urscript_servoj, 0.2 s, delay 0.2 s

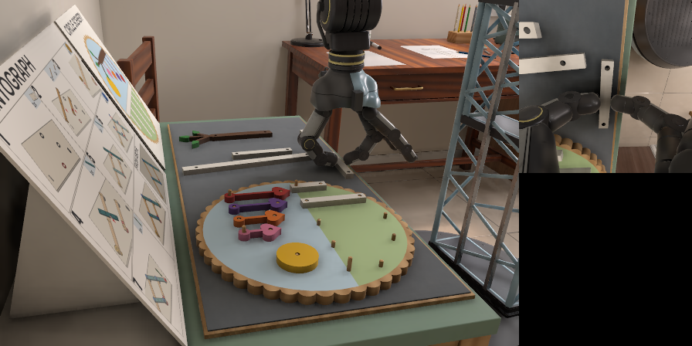R joints -29 74 -10 116 -56 -13 -93, 482 150 777, -5 -1 -100, -99 10 5, 12, tips 0 -18 158, 30 124 157, 0 16 160, -30 125 157. Torso joints 775. Camera 882 869 1123, -29 -86 -42, -95 31 2
servoj([-0.5121, 1.2973, -0.1717, 2.0183, -0.9753, -0.2203, -1.6161])
rq_move(236)
set_thumb([0.000, -0.018, 0.158])
set_index([0.030, 0.124, 0.157])
set_middle([0.000, 0.016, 0.160])
set_ring([-0.030, 0.125, 0.157])
set_torso([0.775])

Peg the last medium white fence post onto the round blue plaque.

servoj([-0.5132, 1.2973, -0.1726, 2.0192, -0.9740, -0.2213, -1.6163])
rq_move(247)
set_thumb([0.000, -0.015, 0.157])
set_index([0.030, 0.122, 0.159])
set_middle([0.000, 0.011, 0.159])
set_ring([-0.030, 0.123, 0.159])
